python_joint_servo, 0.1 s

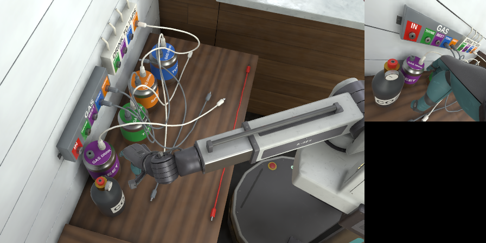R joints -49 88 122 -42 -66 88, 591 456 1010, 21 17 -96, 90 -42 12, 58, tips 15 -5 122, 15 99 120, 6 36 87, -8 32 79, -18 32 71. Torso joints 709. Base. Camera 194 771 2155, 26 -42 -87, -85 -53 0
arm.servo_j([-0.855, 1.534, 0.122, -0.729, -1.158, 1.534])
arm.gripper.move(0.058)
arm.move_thumb(0.015, -0.005, 0.122)
arm.move_index(0.015, 0.099, 0.120)
arm.move_middle(0.006, 0.036, 0.087)
arm.move_ring(-0.008, 0.032, 0.079)
arm.move_little(-0.018, 0.032, 0.071)
torso.move(0.709)
base.move(0.000, 0.000, 0.000)

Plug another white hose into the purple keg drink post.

arm.servo_j([-0.824, 1.532, 0.129, -0.697, -1.054, 1.258])
arm.move_middle(0.006, 0.037, 0.087)
arm.move_ring(-0.008, 0.032, 0.078)
arm.move_little(-0.018, 0.033, 0.070)
